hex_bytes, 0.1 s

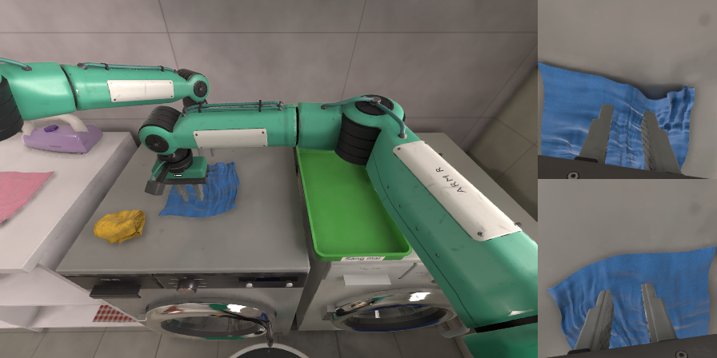R -200 438 373, 0 100 6, -100 0 -3, 28. L -201 437 558, 1 100 -5, 100 -1 3, 28. Base. Head 0 45. Camera 510, 0 71 70, 100 0 0

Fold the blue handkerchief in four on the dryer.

80A80083E8008107F2BE87FD7F3840800800800BEA800800800800800
